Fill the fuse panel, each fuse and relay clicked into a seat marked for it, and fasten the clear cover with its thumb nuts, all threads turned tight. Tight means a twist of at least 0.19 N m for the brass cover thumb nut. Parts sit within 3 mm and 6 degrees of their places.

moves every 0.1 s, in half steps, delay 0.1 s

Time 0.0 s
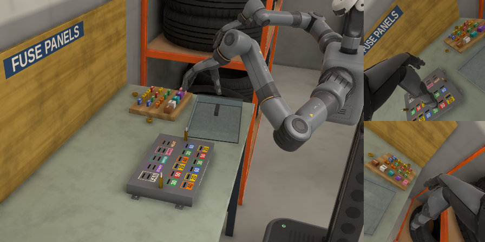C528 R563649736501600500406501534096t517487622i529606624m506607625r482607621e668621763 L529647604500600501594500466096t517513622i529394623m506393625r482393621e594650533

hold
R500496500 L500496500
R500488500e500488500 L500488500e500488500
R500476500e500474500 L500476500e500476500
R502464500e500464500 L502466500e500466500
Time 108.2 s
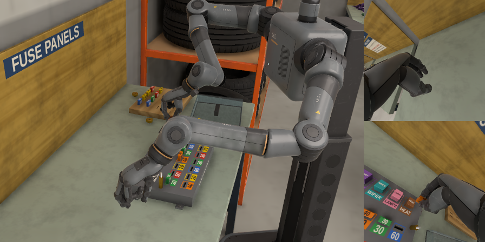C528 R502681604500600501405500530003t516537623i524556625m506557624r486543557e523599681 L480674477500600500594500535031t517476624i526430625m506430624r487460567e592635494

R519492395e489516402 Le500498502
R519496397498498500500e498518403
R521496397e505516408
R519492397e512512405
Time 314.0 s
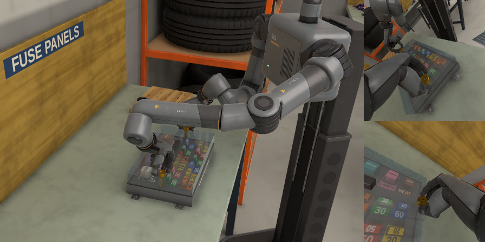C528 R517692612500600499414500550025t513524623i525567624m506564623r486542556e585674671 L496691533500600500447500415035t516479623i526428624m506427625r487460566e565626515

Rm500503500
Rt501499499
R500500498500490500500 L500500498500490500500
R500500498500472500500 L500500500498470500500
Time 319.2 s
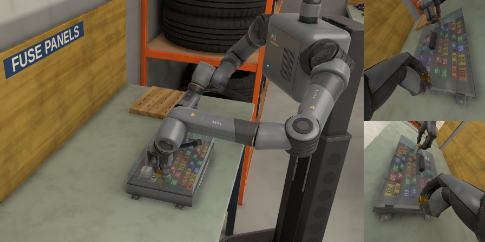C528 R517692612500600500435500424020t513529623i525565624m506565624r486543556e572651712 L496691534500600500537500407020t519471623i525435625m506435624r487458557e589632497

R496498503500516500500 L504498499500518500500
R496498503500532500500 L504498499500534500500
R496498503500536502500t513540480 L502498500498540500500
R497498505500536502500 L504498499498542498500
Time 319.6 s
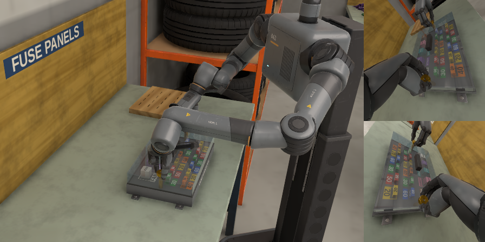C528 R517692612501600500425500433020t513529623i525565624m506565624r486543556e574654710 L496691534500600501521501402020t520471623i525434625m506435624r487458557e586632499

R497498505502536500500 L504498499500542498500t501461482i498523491r500499499
R502498498500534500500t512540480i498478492m500489495 L504498499500538498500
R505498495500522500500 L506498497500524500500t498461481
Ri498477491m500496498
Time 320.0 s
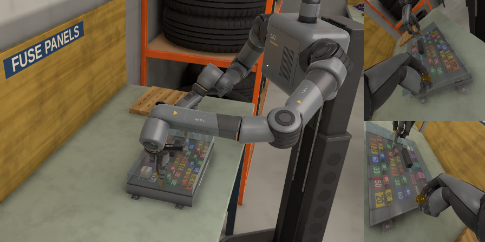C528 R516692614500600500411500454015t516530623i525567625m506556621r486543556e579660704 L496691534500600500494500400019t522471623i525435625m506436624r486457556e578631503

R504498489500500500500
R504498489 L506498497
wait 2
Rt506521493i499487497m500499500 L506496497t497479493i499512497m500509497
R505496491t500501500i500499500m500499500 Lt501500500i500501500m500501500
R503494491t500499500i500501500m500501500 L504494497t500501500i500499500m500499500
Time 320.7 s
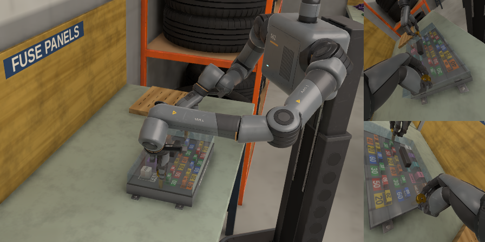C528 R516692614500600500410500456014t516530623i525568625m506555620r486543556e579661704 L496691534500600501493501400020t521471623i525434625m506436624r486457556e577631504

R503496493t500499500i500502500m500502500 Lt500501500i500499500m500499500
R505498493t501500499i500502500m500503500 L505498495t499501499i500498499m500498499
R507502493500496500500t501500499i500503500m500503500 L504502497498498500500t500502499i500498499m500499499
R505502493500478498500t502494500i501506500m500511502r500499504 L502504498498480500500t498506500i501494500m500494499r500502504
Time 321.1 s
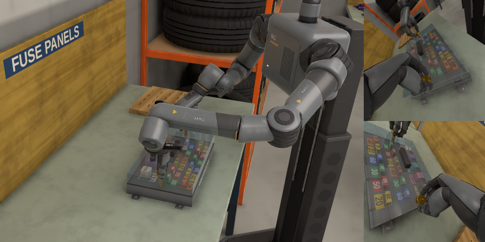C528 R516692613500600500410500455020t515527623i526569625m506557621r486543556e579661703 L496690534500600501492501400025t522473624i525432625m506433625r486457556e578630504

R505502493502456498500t502493500i500504500m500515503r500499505 L502502498500458500500t497505501i500496500m500494500r500503506
R505500493502430500500i500501500m500516504r500500506 L502500498500434500500t496503500r500502507
R502498498500410500500t500499501i500498500m500507502r500499506 L500500500500416500500t497501500m500500501r500501506
R502498502500402498500m500501501 L499500504500408502500r500500505
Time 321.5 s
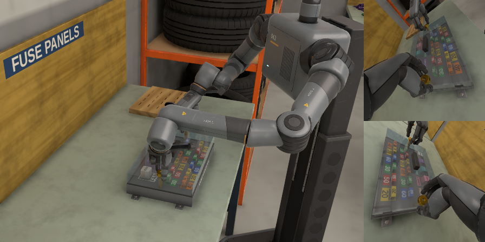C528 R517692612500600501429500430036t517520623i526574625m506572624r487542561e574654709 L496691533500600500522500402035t519478624i526428625m506426624r487460562e585632499

R499500504500406498500m500497500r500498504 L497500507498410502500
R498502502498424500500m500498500r500499502 L499500506500426502500e546504482
R498500498498444500500 L499502504500446502500
R500504498500470498500 L502506500500470502500
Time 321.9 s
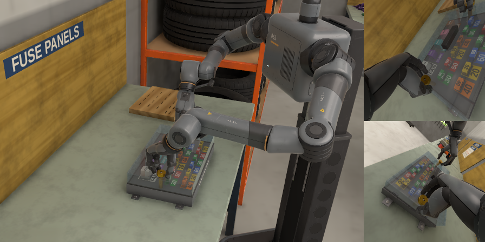C528 R517692612499600500487500401034t517521624i526572625m506572625r487540566e558637716 L496691534500600500576499435035t517479623i526428625m506428625r487460566e598634493

R500508500500490498500 L502510500
R502508502
hold
hold
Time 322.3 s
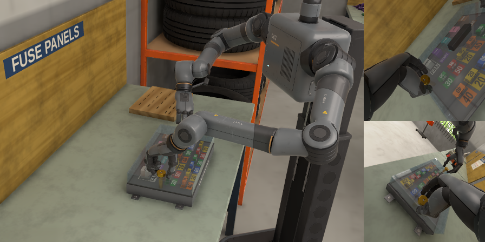C528 R517692612500600499501499400034t517521624i526572625m506572625r487540566e555635715 L496691535499600500584501446034t517479623i526428624m506428625r487460566e601635493

R500506502502504500500t500504500i500497500m500497500 L500504500500510498500t500498500i500502500m500503500
R503502504502508500500t500505499m500498499 L500500500500520498500t500494499m500503499
R503500504502508500500t501514497i499493499m500494498r500500498 L500498500500524498500t501479495i499510498m500510497r500500498
R501498504502508500500t502522493i499488497m500489496r500500497 L502496500500522498500t503466488i499517495m500516493r500500497
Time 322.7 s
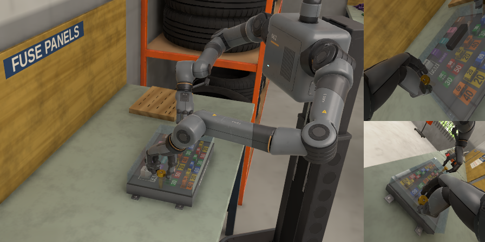C528 R517692612500600499499499400030t517524624i526571625m506570625r487540566e555635716 L496691535500600500580500440031t517477623i526429624m506430625r487460566e599635493

R500498502t502520494i499489497m500490497 L500496500500514500500m500515494
Rt501511497i499493498m500494499r500500497 Lt502477493i499510498m500513496r500500497
Rt500506499i500496499m500497500r500500497 Lt500485496i500506499m500509498r500500497
Rt501510498i500494499m500495499 Lm500509497
